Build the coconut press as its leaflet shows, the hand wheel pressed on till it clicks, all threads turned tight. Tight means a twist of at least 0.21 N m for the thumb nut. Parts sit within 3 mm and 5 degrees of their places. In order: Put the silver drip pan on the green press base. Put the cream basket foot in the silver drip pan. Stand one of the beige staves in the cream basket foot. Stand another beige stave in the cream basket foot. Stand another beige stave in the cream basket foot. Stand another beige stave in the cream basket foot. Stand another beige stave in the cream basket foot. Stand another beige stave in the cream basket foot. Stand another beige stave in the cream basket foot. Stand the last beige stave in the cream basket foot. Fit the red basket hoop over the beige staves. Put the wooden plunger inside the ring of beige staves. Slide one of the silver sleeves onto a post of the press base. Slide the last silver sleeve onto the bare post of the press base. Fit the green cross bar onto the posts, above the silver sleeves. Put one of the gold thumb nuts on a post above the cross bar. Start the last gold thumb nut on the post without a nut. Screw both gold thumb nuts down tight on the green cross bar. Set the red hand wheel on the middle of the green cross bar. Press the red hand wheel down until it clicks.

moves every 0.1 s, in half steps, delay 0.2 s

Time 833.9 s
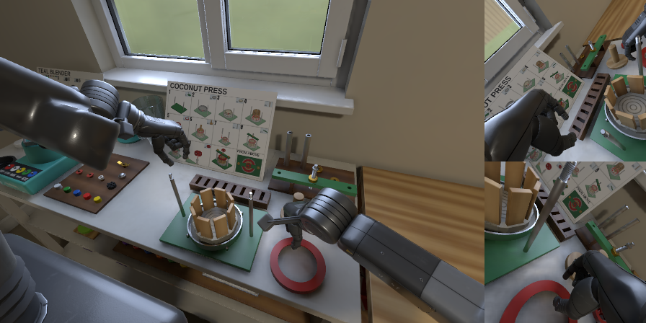C540 R524633327500600492490508599021t515522624i515572625m506543574r490540566l479539560e577583246 L442596368506600502420506441014t515474624i515433626m507456572r490459565l478461559e341555341

L373474503499488504500r500501501e421546431
L372476493499488504500m500500501e430550428
L375476487499488506500
L380480484497490507500
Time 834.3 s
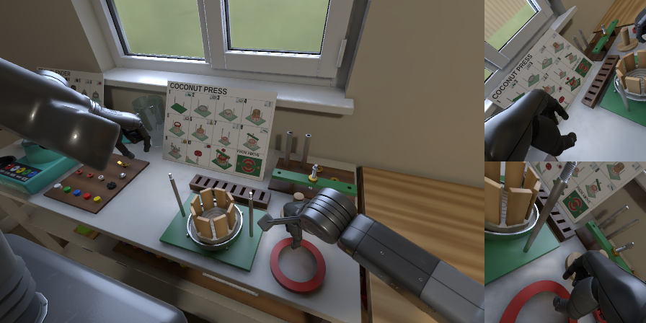C540 R524633327500600492490508599021t515522624i515572625m506543574r490540566l479539560e577583246 L415592369504600502425504434014t515474624i515433626m507456574r490460566l478461559e324565326

L403482486497492505500
L434486492499494504500
L467492495
L490494498
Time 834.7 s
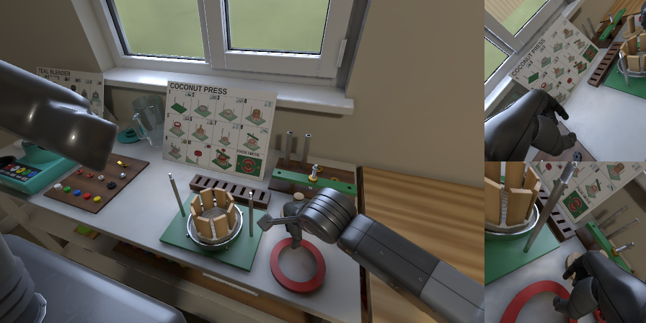C540 R524633327501600492490508599021t515522624i515572625m506543574r490540566l479539560e577583246 L394588366501600501429501429014t515474624i515433626m507457574r490460566l478461559e316575315

hold
hold
L500498498
hold
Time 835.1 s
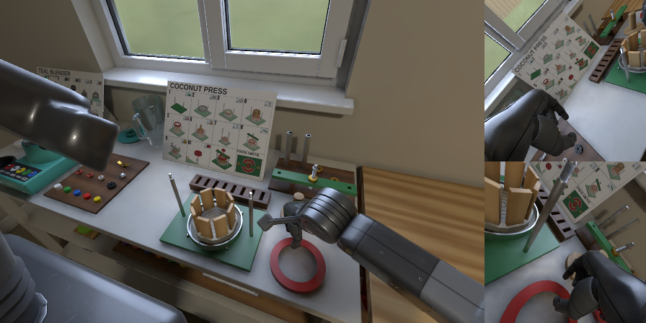C540 R524633327501600492490508599021t515522624i515572625m506543574r490540566l479539560e577583246 L393588366500600500429500429014t515474624i515433626m507457574r490460566l478461559e316575315

R500502498t500506500i500495500
R501510496500502498500
R501516496i500495500
R499518496t500505500i500494500
R500516498t500504500i500494500
